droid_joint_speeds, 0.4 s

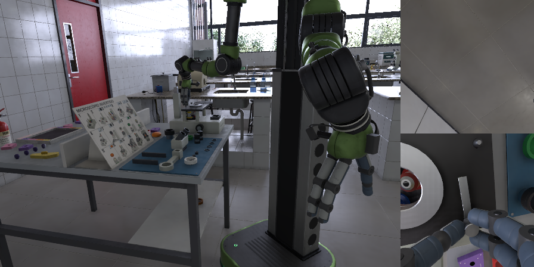R joints 76 1 97 -25 -82 -118, 157 -621 177, 15 11 -98, 72 67 19, 2, tips 0 -10 145, 12 10 146, -12 9 146. L joints 41 33 50 -27 -113 -45, 443 593 176, 0 0 -100, -100 0 0, 126, tips 0 75 145, 12 -74 147, -12 -74 147. Torso joints 819. Base. Camera 889 856 438, -47 -84 -27, -87 50 -4

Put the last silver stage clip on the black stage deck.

[0.00, 0.00, -0.05, -0.01, 0.05, 0.03, 1.00, 0.000, 0.000, 0.000, 0.000, 0.000, 0.000, 0.000, 0.000, 0.000, 0.00, 0.00, 0.00, 0.00, 0.00, 0.00, 0.00, 0.000, 0.000, 0.000, 0.000, 0.000, 0.000, 0.000, 0.000, 0.000, 0.000, 0.000, 0.000, 0.000]
